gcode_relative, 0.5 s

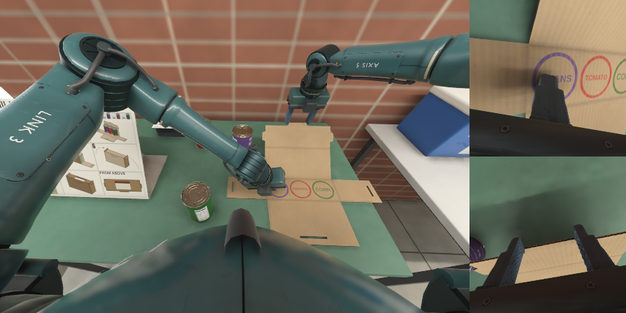R 605 -210 939, 19 -3 -98, 0 -100 3, 64. L 396 -114 819, 27 -43 -86, -15 -90 40, 0. Base. Head 2 48. Camera 108 3 1286, 67 2 -74, 3 -100 0

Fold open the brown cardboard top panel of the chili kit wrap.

T1 G91 G1 X-86.3 Y-0.6 Z56.6 A0.3 B-0.2 C-0.2 S53.7
T2 G91 G1 X-0.6 Y-0.1 Z-0.3
